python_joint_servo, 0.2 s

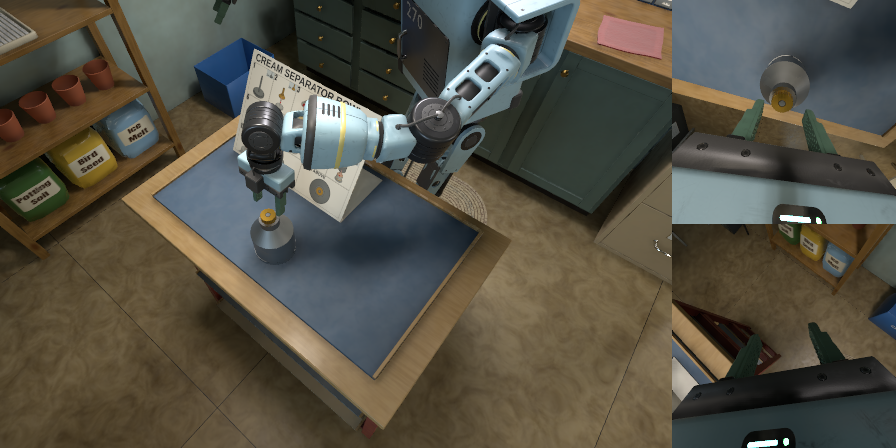R joints 110 64 -109 92 -108 54 43, 577 -440 215, 56 -7 -83, -12 -99 0, 66. L joints 89 34 -70 56 -107 93 -126, 614 339 198, 10 2 -100, -55 83 -4, 55. Torso joints 515. Base. Camera 655 889 903, -19 -53 -83, -94 34 0
right.servo_j([1.921, 1.114, -1.910, 1.613, -1.889, 0.947, 0.756])
right.gripper.move(0.066)
left.servo_j([1.556, 0.589, -1.224, 0.982, -1.874, 1.625, -2.204])
left.gripper.move(0.055)
torso.move(0.515)
base.move(0.000, 0.000, 0.000)

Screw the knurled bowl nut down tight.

right.servo_j([1.921, 1.113, -1.910, 1.612, -1.888, 0.947, 0.755])
left.servo_j([1.533, 0.725, -1.206, 1.277, -1.916, 1.574, -2.058])
